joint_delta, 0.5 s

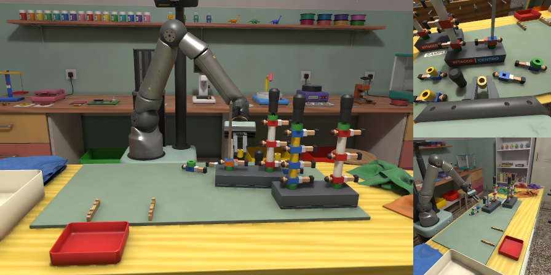R joints -44 22 32 125 -82 66 -42, 347 362 62, 81 -9 -57, -11 -99 0, 19. Torso joints 321. Base. Camera 1364 186 393, -96 6 -27, 6 100 1

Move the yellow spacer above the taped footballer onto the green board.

R487545487512461503558481 B500500500
